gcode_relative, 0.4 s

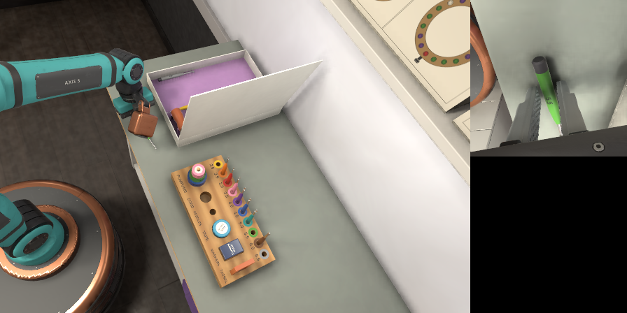R 515 28 795, -2 -26 -97, 100 -7 0, 20. Camera 230 -516 1743, 43 25 -87, 74 -64 18

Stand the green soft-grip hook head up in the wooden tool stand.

G91 G1 X-0.7 Y-6.9 Z-1.0 A12.9 B-1.1 C-0.1 S19.9
